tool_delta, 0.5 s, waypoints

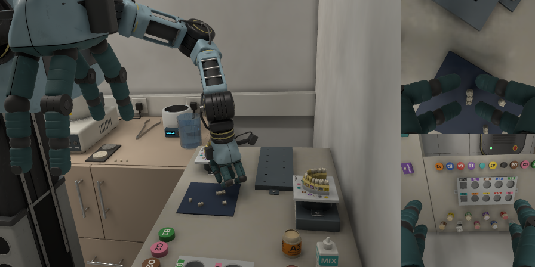R -127 114 332, 0 100 0, 23 0 97, 112, tips 19 -66 131, 19 66 131, -19 66 131, -19 -66 131. L 37 466 821, 6 100 3, 31 1 -95, 14, tips 19 15 109, 19 -15 109, -19 -16 109, -19 16 109. Base. Camera 489, -3 36 93, 100 8 0

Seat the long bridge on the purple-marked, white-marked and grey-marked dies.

R501501500t500500500i500500500m500500500r500500500 L498503512499500500501t500501501i500501499m500500500r500500501 B500500500
